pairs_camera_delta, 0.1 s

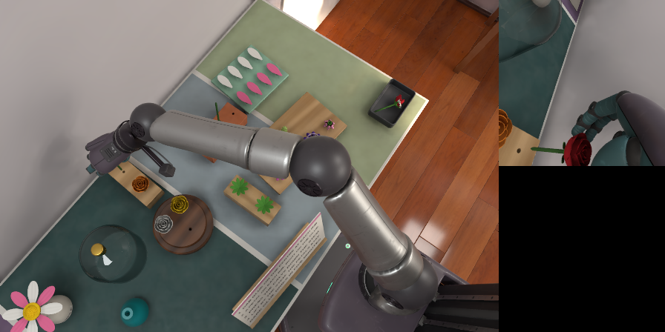R -332 -16 961, -27 -4 96, -78 59 -19, 36, tips 15 20 124, 24 71 126, 6 73 125, -10 40 64, -22 39 57. Base. Camera 1076, 1 -31 -95

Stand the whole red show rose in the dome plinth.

position x=+27 y=+8 z=-50 rotation rx=+0.4 ry=-1.4 rz=-3.7 grip=-15 thumb thumb_x=+0 thumb_y=+3 thumb_z=+0 index index_x=-1 index_y=-2 index_z=-1 middle middle_x=+0 middle_y=-1 middle_z=-1 ring ring_x=+0 ring_y=+0 ring_z=+0 little little_x=+0 little_y=+0 little_z=+0 | base forward=+0 left=+0 turn_left=+0.0
